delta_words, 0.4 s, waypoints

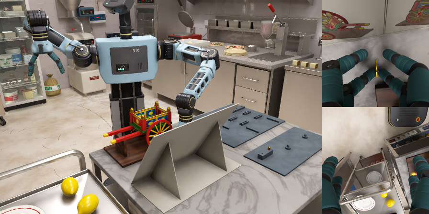R -509 281 1164, 0 100 0, 96 0 28, 112, tips 19 -66 131, 19 66 131, -19 66 131, -19 -66 131. L 104 628 1075, 3 100 -6, -88 0 -48, 22, tips 19 19 131, 19 -19 131, -19 -7 130, -19 13 131. Base. Camera 645, -1 37 93, 100 2 0

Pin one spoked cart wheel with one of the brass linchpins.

R right 0 L right 4 away 6 cw 22 open 1i500500500m500504498r500494498 B500500500
